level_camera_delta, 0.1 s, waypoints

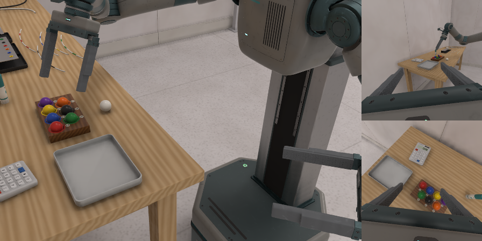R -303 448 835, -26 88 -40, -84 0 55, 128. L 184 437 457, -94 7 34, 33 -8 94, 128. Camera 608, 1 57 82, 100 -1 0

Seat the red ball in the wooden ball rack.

R511483509502500499499 L500499500500500500500
